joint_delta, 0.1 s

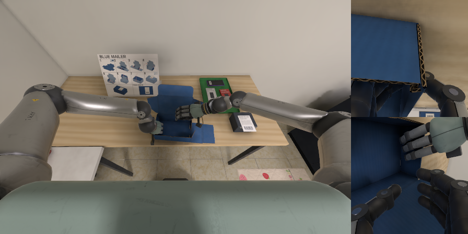R joints 63 51 -86 106 -33 12 46, 502 -25 137, 7 82 -57, -9 57 82, 22, tips 0 -21 145, 23 19 146, 0 19 147, -23 19 147. L joints 78 32 -109 115 -65 -44 76, 481 124 34, 40 0 -91, 3 100 2, 5, tips 0 10 144, 23 -12 146, 0 -13 146, -23 -14 146. Torso joints 783. Base. Head 0 56. Camera 126 -1 697, 56 0 -83, 0 -100 0

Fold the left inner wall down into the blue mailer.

R499502500503500499500499t500500500i500500500m500500500r500500500 L500499500502496499505495t500487494i500505498m500505498r500508497 B500500500
